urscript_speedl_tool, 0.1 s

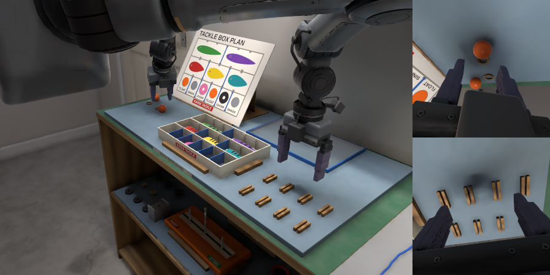R 222 413 683, 0 100 0, 63 0 -78, 93. L -162 429 1193, -12 92 37, -96 -1 -28, 50. Base. Camera 510, 0 45 89, 100 -1 0

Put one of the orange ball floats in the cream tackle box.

speedl(in_tool([0.000, 0.000, 0.000, 0.00, 0.00, 0.00]), a=5) # right
rq_move(4) # right
speedl(in_tool([0.025, -0.005, 0.054, 0.00, 0.00, 0.00]), a=5) # left
rq_move(119) # left
set_base([0.000, 0.000, 0.00])
